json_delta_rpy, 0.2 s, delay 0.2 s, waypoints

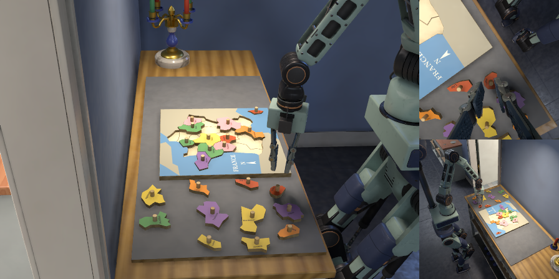R 390 78 905, 0 0 -100, -94 34 0, 24. Base. Camera 682 1073 1650, -8 -83 -55, -100 8 3

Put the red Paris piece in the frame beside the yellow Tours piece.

{"arm": {"position": {"x": -0.3, "y": -0.2, "z": 0.2}, "rotation": {"roll": 0.2, "pitch": 0.0, "yaw": 0.4}}, "base": {"forward": 1.0, "left": 29.1, "turn_left": 0.0}}
